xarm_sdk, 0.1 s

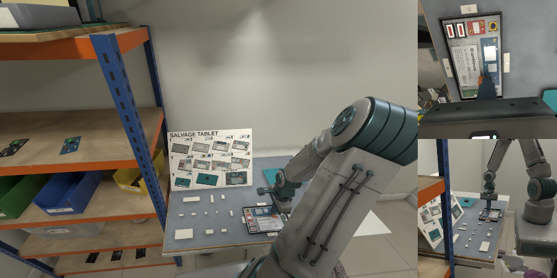R 337 -207 40, 0 0 -100, 100 -7 0, 0. Base. Camera 10 136 730, 79 -12 -61, -16 -99 0
arm.set_servo_cartesian([337.1, -207.3, 39.7, 180.0, 0.1, 85.8])
arm.set_gripper_position(0)
base.move(0.0, 0.0, 0.0)

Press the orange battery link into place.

arm.set_servo_cartesian([354.7, -221.3, 63.6, 180.0, 0.1, 81.0])
arm.set_gripper_position(261)
base.move(0.1, 0.0, 0.0)
